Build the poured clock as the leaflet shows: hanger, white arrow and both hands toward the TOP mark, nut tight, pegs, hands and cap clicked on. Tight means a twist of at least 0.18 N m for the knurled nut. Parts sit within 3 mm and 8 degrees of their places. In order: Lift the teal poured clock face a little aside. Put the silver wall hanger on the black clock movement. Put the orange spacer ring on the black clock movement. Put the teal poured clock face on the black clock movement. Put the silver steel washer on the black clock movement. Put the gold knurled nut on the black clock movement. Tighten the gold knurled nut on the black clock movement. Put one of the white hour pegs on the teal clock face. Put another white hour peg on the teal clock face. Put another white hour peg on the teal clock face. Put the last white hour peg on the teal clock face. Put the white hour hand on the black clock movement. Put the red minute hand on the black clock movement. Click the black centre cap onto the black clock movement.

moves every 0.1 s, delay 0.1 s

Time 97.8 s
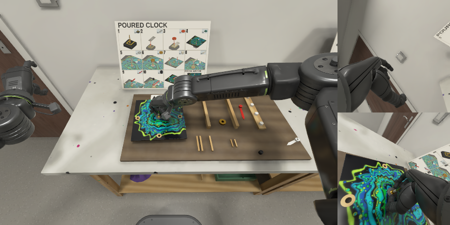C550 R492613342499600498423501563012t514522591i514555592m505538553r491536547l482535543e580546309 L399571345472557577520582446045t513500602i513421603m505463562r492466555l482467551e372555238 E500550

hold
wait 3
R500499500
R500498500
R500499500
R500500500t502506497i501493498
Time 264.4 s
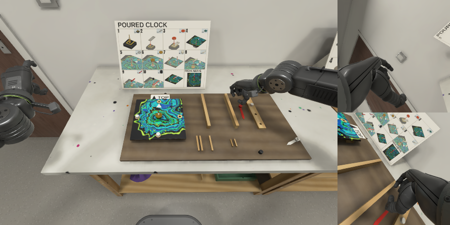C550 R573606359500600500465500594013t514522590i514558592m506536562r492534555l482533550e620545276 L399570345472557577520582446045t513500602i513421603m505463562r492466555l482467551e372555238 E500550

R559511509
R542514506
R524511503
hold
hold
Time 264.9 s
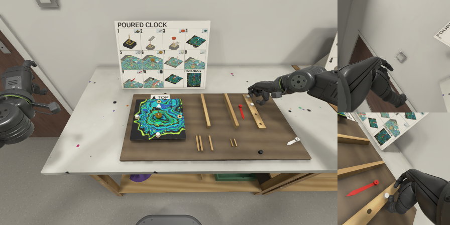C550 R593611362500600500465500594013t514522590i514558592m506536562r492534555l482533550e623549272 L399570345472557577520582446045t513500602i513421603m505463562r492466555l482467551e372555238 E500550

hold
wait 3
R499500499
R498499499
hold
hold
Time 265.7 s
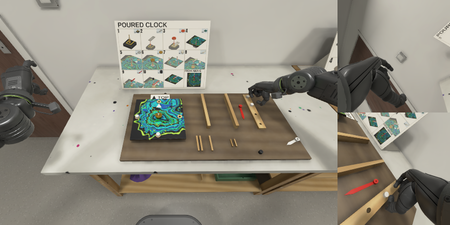C550 R593611362501600500465500594013t514522590i514558592m506536562r492534555l482533550e623549272 L399570345472557577520582446045t513500602i513421603m505463562r492466555l482467551e372555238 E500550

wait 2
R500501498
R500504498e499497501
R500506497
R500506498
R500506498
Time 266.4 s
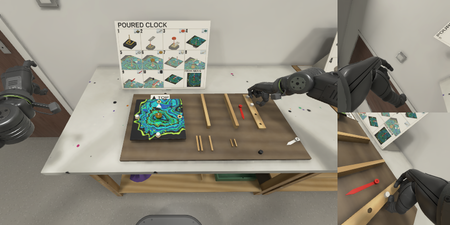C550 R593612362500600500465500594013t514522590i514558592m506536562r492534555l482533550e623548272 L399570345472557577520582446045t513500602i513421603m505463562r492466555l482467551e372555238 E500550

R500507498
R500507499
R500507499
R500507499
R499507499500500501500
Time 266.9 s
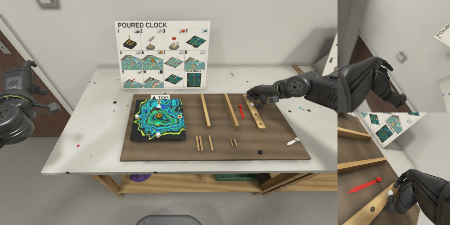C550 R593615362501600500465500594013t514522590i514558592m506536562r492534555l482533550e622549272 L399570345472557577520582446045t513500602i513421603m505463562r492466555l482467551e372555238 E500550

R499506499
R500506499
hold
hold
hold
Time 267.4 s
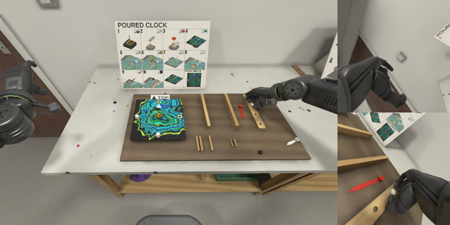C550 R593618362500600500465500594013t514522590i514558592m506536562r492534555l482533550e622550273 L399570345472557577520582446045t513500602i513421603m505463562r492466555l482467551e372555238 E500550

hold
Rt500502500i500497500
Rt500505500i501495500
Ri501495500
Ri501495500
Ri500495500
Rt500501500i500495500
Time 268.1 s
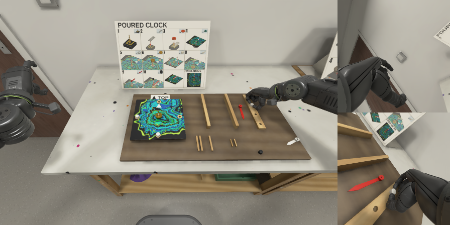C550 R593618362500600500465500594006t514526590i515552592m506536562r492534555l482533550e622550273 L399570345472557577520582446045t513500602i513421603m505463562r492466555l482467551e372555238 E500550

Ri500499500
Rt500501499i500498498
Rt501504497i501495496m500500498r500500498l501501498
Rt501507496i502492495m500500497
Ri501493497r500500497
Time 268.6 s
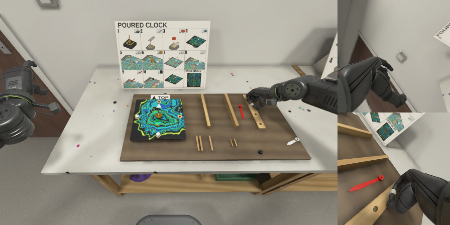C550 R593618362500600500465500594004t514526590i515549591m506536562r492534555l482533550e622550273 L399570345472557577520582446045t513500602i513421603m505463562r492466555l482467551e372555238 E500550

Rt501507498i502492497m500500497l500500498
Rm500500497r500500498l500500498
Rr500500498
Rt501507497i500491495m500500497r500500498l500500498
hold
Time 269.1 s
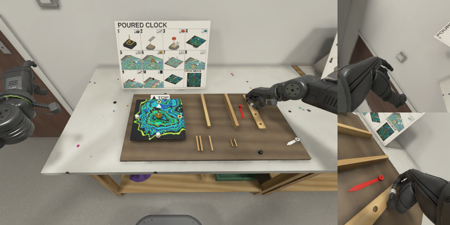C550 R593618362500600500465500594003t514527590i517549592m506536557r492534552l482534546e622550273 L399570345472557577520582446045t513500602i513421603m505463562r492466555l482467551e372555238 E500550

Rm500500497r500500498l500501498
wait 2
Rm500501499r500501498l500501499
Rt501506497i502493496
Rt501503499i501495498
Rt501502499i501496498r500501499
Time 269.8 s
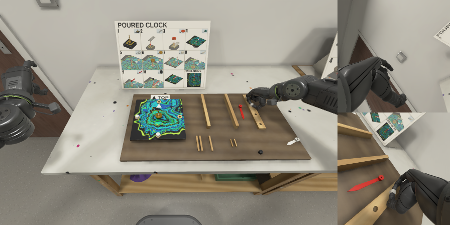C550 R593618362500600500465500594003t515527590i515549592m506537553r492535548l482535543e622550273 L399570345472557577520582446045t513500602i513421603m505463562r492466555l482467551e372555238 E500550

R500499498t500502499m500500501r500501500
hold
Rt500503499l500499501
R500497498t501504498i501494497
R500491498t501505498i501493497m500500499l501500500
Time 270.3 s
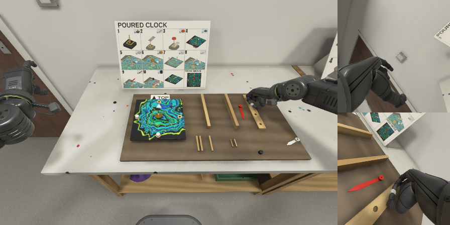C550 R593618362500600500465500594004t515527590i515549592m506537554r492536548l482535543e622550273 L399570345472557577520582446045t513500602i513421603m505463562r492466555l482467551e372555238 E500550

R500483498t501506497i501493496l500501499
R498473498t501507497i502492495r500501499
R484472499
R463478501t501508497i502491495m500501500
R444487501t501509497e489489519
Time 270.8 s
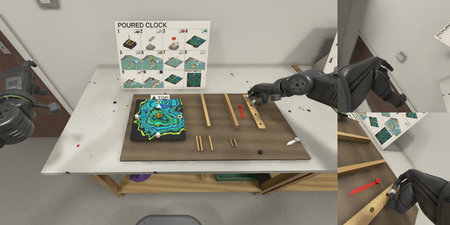C550 R592611361500600500465500594003t515527590i517549592m506537553r492536547l481535543e623548272 L399570345472557577520582446045t513500602i513421603m505463562r492466555l482467551e372555238 E500550

R432493501e483489528
R428496500e480490531
R426497499e476492534
R426498499e473494535
R426498499e469496537
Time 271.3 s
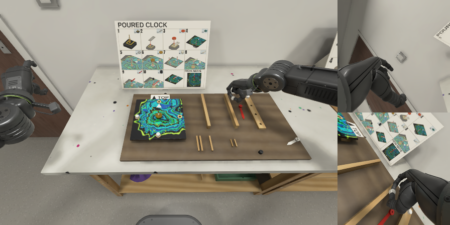C550 R566608362500600500465500594003t515527590i517549592m506538553r492537547l481535543e617544282 L399570345472557577520582446045t513500602i513421603m505463562r492466555l482467551e372555238 E500550

R426498500e464495538
R426498500
R426498500
R427497499
R427498499e449498533
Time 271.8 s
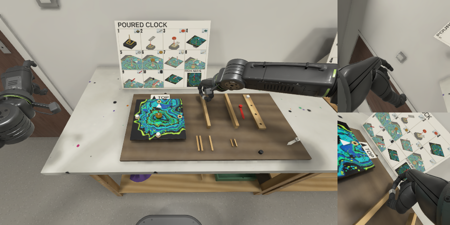C550 R535607362500600500465500594003t515527590i517549592m506538553r492537547l481535543e602542297 L399570345472557577520582446045t513500602i513421603m505463562r492466555l482467551e372555238 E500550

R427498499
R427498500
R427497500
R435501499e444504519
R449507499
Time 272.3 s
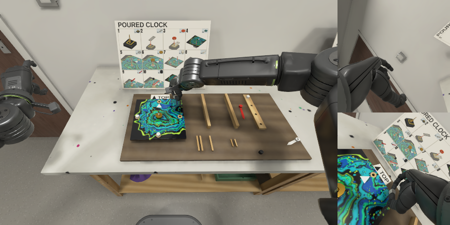C550 R505607363500600499465501594003t515527590i517549592m506538553r492537547l481535543e580543309 L399570345472557577520582446045t513500602i513421603m505463562r492466555l482467551e372555238 E500550

R467509499
R484507499
hold
Rt503508497
hold
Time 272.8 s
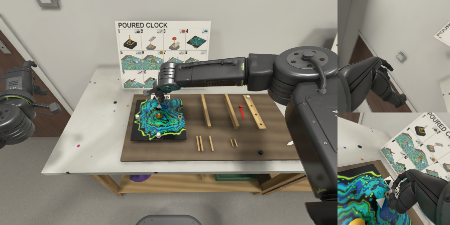C550 R491610363500600500465500594003t515527590i517549592m506538553r492537547l481535543e568545313 L399571345472557577520582446045t513500602i513421603m505463562r492466555l482467551e372555238 E500550

hold
hold
hold
R502499499
hold
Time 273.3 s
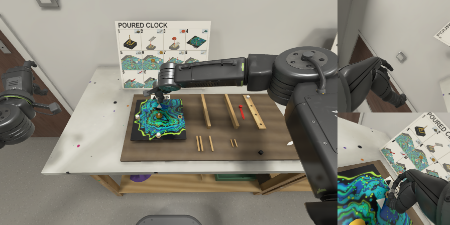C550 R491610363500600500465500594004t516527590i517549592m506538553r492537547l481535543e567545313 L399571345472557577520582446045t513500602i513421603m505463562r492466555l482467551e372555238 E500550

R502499500
hold
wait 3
R502501499
R503503499
R503506500
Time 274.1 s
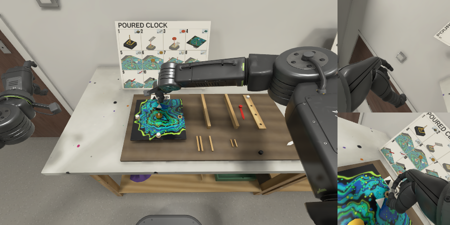C550 R491610363500600500465500594004t516527590i517549592m506538553r492537547l481535543e568545313 L399571345472557577520582446045t513500602i513421603m505463562r492466555l482467551e372555238 E500550

R502507500
R501506499
R501504499
R501502499
R501502499
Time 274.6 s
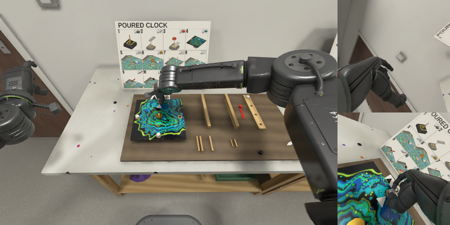C550 R492612363500600500465500594004t516527590i517549592m506538553r492537547l481535543e568547313 L399571345472557577520582446045t513500602i513421603m505463562r492466555l482467551e372555238 E500550

R501502499
hold
hold
R501499499
hold
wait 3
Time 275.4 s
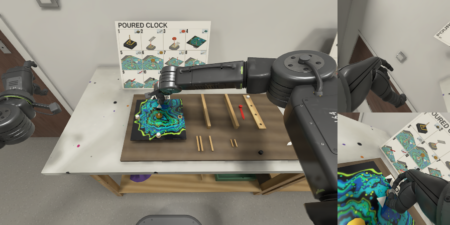C550 R492612363500600500465500594004t517527590i517549592m506538553r492537547l481535543e568547313 L399571345472557577520582446045t513500602i513421603m505463562r492466555l482467551e372555238 E500550

hold
R501500499t501511495i500488493
R501502499t501512495
R501503499
R501504498i500487492
R501505498
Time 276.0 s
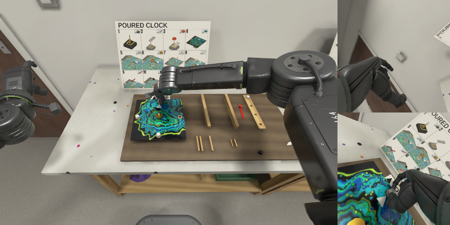C550 R492613363500600500465500594003t516527590i518549592m506538553r492537547l481535543e568547313 L399571345472557577520582446045t513500602i513421603m505463562r492466555l482467551e372555238 E500550

R501506499
R502507499i502488493
R502507499
R501508499
R501509499
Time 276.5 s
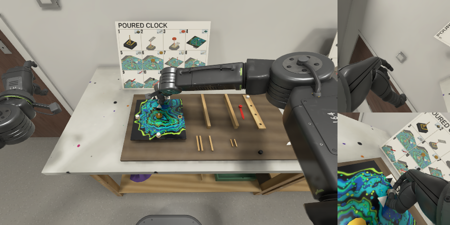C550 R492613364500600500465500594004t516527590i515549591m506538553r492537547l481535543e568548313 L399571346472557577520582446045t513500602i513421603m505463562r492466555l482467551e372555238 E500550

hold
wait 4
R501507498
R501508498
R501509498
hold
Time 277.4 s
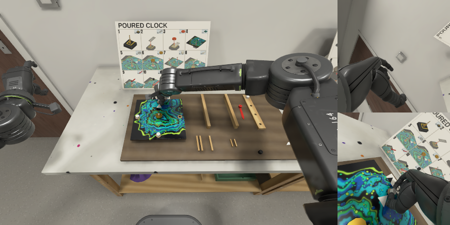C550 R492614364500600500465500594004t516527590i515549591m506538553r492537547l481535543e567549313 L399571346472557577520582446045t513500602i513421603m505463562r492466555l482467551e372555238 E500550

Rt500512495
hold
hold
R501506499
R501503499
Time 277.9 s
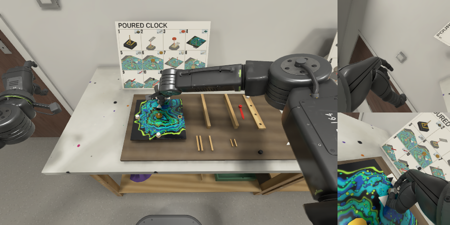C550 R492615364500600500465500594003t516528589i515548590m506538553r492537547l481535543e567549313 L399571346472557577520582446045t513500602i513421603m505463562r492466555l482467551e372555238 E500550

R501502499
R501500499
hold
R501499499500500499500
R501499498502500496500
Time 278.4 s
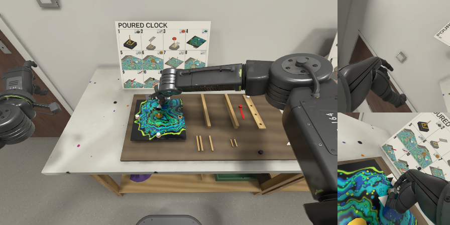C550 R492614363500600500465500594002t516528589i515548591m506538553r492537547l481535543e568549313 L399571346472557577520582446045t513500602i513421603m505463562r492466555l482467551e372555238 E500550

R500499498503500492500
R500499498504500489500
R499500498504500488500
R500500498505500488500
R500500498505499488500
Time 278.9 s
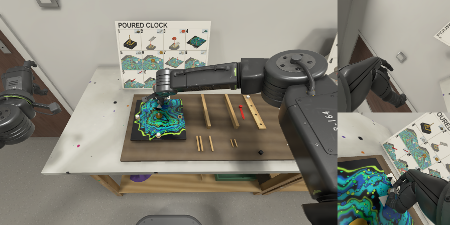C550 R492614363510599504465500594003t516528589i515548592m506538553r492537547l481535543e564547313 L399570345472557577520582446045t513500602i513421603m505463562r492466555l482467551e372555238 E500550

R500500499505500488500
R500500499504500488500e479495501
R500500499503500491500
hold
hold
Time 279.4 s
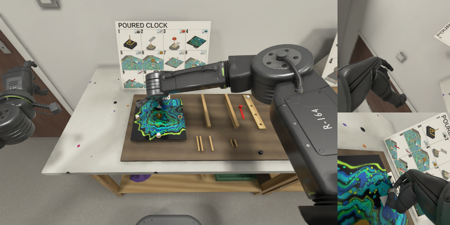C550 R492614363526596510465500594002t516528589i515548592m506538553r492537547l481535543e557545314 L400571345472557577520582446045t513500602i513421603m505463562r492466555l482467551e373555238 E500550

hold
hold
R502502499
R502503499
R502504499
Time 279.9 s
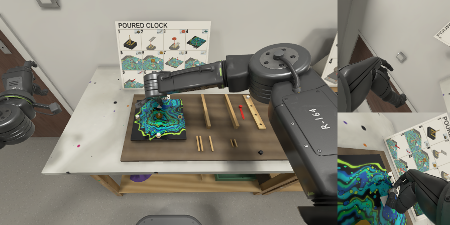C550 R492614363528595510465500594002t516528589i515548592m506538553r492537547l481535543e556544314 L400571345472557577520582446045t513500602i513421603m505463562r492466555l482467551e373555238 E500550

R502505499t501510497i503487493
R501506499
R501507499
R502509499
R502509499
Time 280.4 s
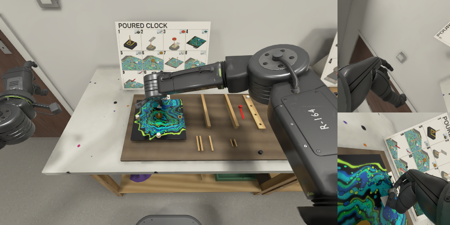C550 R492614364528596511465500594002t516528589i515548591m506538553r492537547l481535543e556545314 L399571346472557577520582446045t513500602i513421603m505463562r492466555l482467551e372555238 E500550

R502509499t500511496i502488495
hold
R501500500500500500500
hold
R500501499
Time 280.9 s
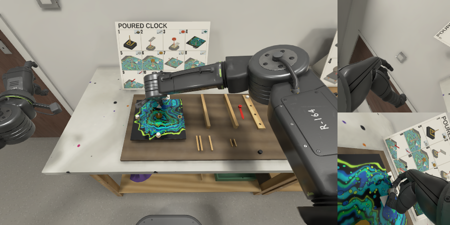C550 R492614364527596511465499594002t515528589i518548591m506538553r492537547l481535543e556545315 L399571346472557577520582446045t513500602i513421603m505463562r492466555l482467551e372555239 E500550

hold
hold
hold
R502500498
R501497498t502510496i499490494
R501495498
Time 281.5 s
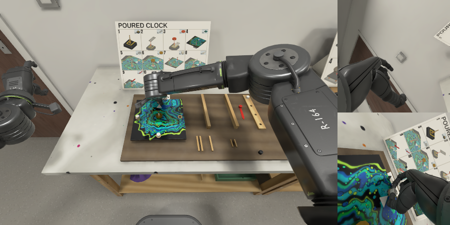C550 R492614364527596511465499594002t514528590i518548592m506538553r492537547l481535543e556545314 L399571345472557577520582446045t513500602i513421603m505463562r492466555l482467551e372555238 E500550

R502491498t502509496
R502485499t502508496i502490494
R504479499
R517478497
R535480494t501508497e533484495
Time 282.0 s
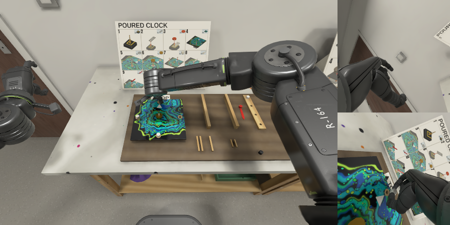C550 R492610363527596511465500594003t515527590i515548592m506538553r492537547l481535543e557543314 L399571345472557577520582446045t513500602i513421603m505463562r492466555l482467551e372555238 E500550

R554488492t500508497i502491495e549486491
R566495490e557489487
R572501489499500500500e562494482
R574502489e564497477
R574503489e562500473
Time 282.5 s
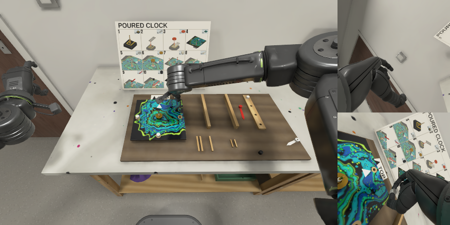C550 R512605361527596511465499593003t515527590i516548592m506538553r492537547l481535543e576537310 L399571345472557577520582446045t513500602i513421603m505463562r492466555l482467551e372555238 E500550

R575503489e561501468
R575504488e558502464
R576504488e555505460
R575503489e552505456
R575503489e548507453
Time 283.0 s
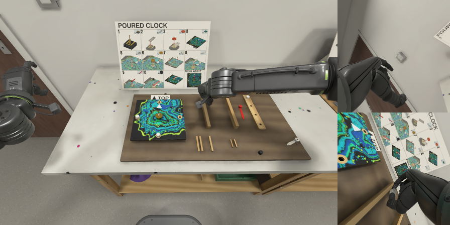C550 R542607357527596511464499593003t514527590i516548592m506538553r492537547l481535543e602538296 L399571345472557577520582446045t513500602i513421603m505463562r492466555l482467551e372555238 E500550

R574503489
R573503489e541516448
R574503489
R573504489
R567507490
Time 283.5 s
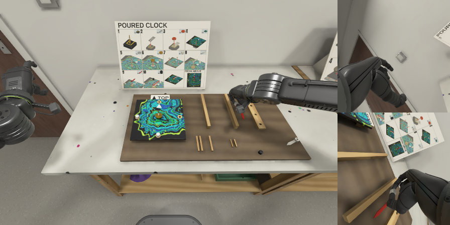C550 R573608353527596511464500593003t514527590i516548592m506538553r492537547l481535543e620542276 L399570345472557577520582446045t513500602i513421603m505463562r492466555l482467551e372555238 E500550

R557512491
R538516494
R520519496
R507515498
hold
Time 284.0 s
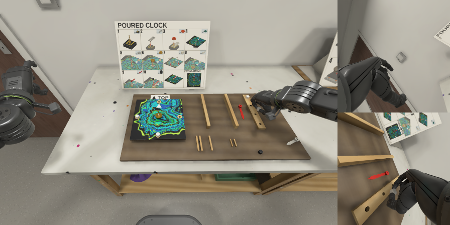C550 R593613350527596511464500593003t514527590i516548592m506538553r492537547l481535543e627548263 L399570346472557577520582446045t513500602i513421603m505463562r492466555l482467551e372555238 E500550

hold
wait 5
R499499499
hold
hold
hold
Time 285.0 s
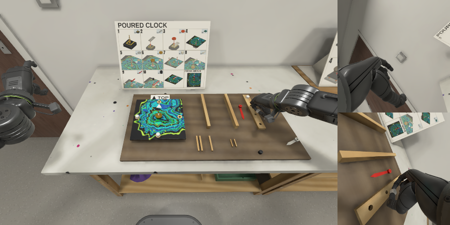C550 R594615350527596510465500594003t514527590i516548592m506538553r492537547l481535543e627548263 L399570346472557577520582446045t513500602i513421603m505463562r492466555l482467551e372555238 E500550

R499500499
R499502499
R499504499
R499505500
R500506500
R500505499
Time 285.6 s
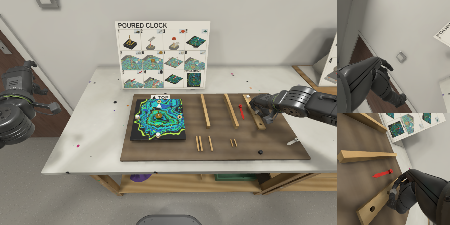C550 R593616350527596510465500593003t514527590i516548592m506538553r492537547l481535543e626548264 L399570346472557577520582446045t513500602i513421603m505463562r492466555l482467551e372555238 E500550

R500504499
R500503499
R500503499
R500503499
R500503499
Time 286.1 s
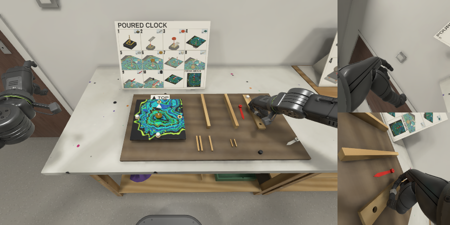C550 R593618350527596510465500594003t514527590i516548592m506538553r492537547l481535543e626549264 L399570345472557577520582446045t513500602i513421603m505463562r492466555l482467551e372555238 E500550

R500502499
R500499499
hold
hold
hold
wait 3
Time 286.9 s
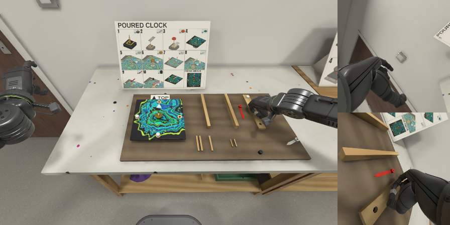C550 R593618350527596510465500594003t514527590i516548592m506538553r492537547l481535543e626549264 L399570346472557577520582446045t513500602i513421603m505463562r492466555l482467551e372555238 E500550

Rt500504499i500496498
Rt500499500i500500501
Ri500501500
Rt500498500i500502500
Ri500503499
Rt500497500i500503500
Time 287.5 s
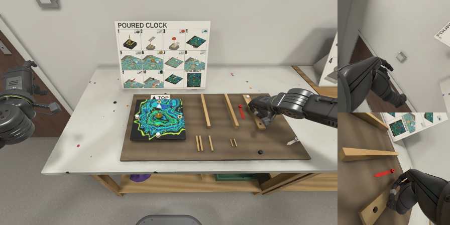C550 R593618350527596510465500594006t514526590i516549592m506538553r492537547l481535543e626549264 L399570346472557577520582446045t513500602i513421603m505463562r492466555l482467551e372555238 E500550

R500500499t500494500i499509500m500499504r500500502l500500502
Rt500496500i499507500m500500505r500498505l501498504
Rt500499500i499506499r500497505l501497504
Rt500501500i498503499m499500505r500498505l501498504
Ri499501500r500500503l500500502
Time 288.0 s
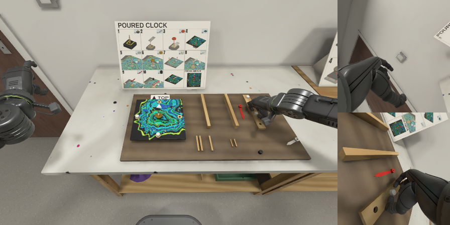C550 R593619350527596510465500594015t514520590i515558592m506538557r492535551l482534546e626549264 L399570346472557577520582446045t513500602i513421603m505463562r492466555l482467551e372555238 E500550

Ri499499500m500499504r500500502l500500502
R501495499498500504500m500499502r500500502
R501489498495500512500i500499500l500500501e503502493
R502483498493500519500l500500501
R502480498492500523500
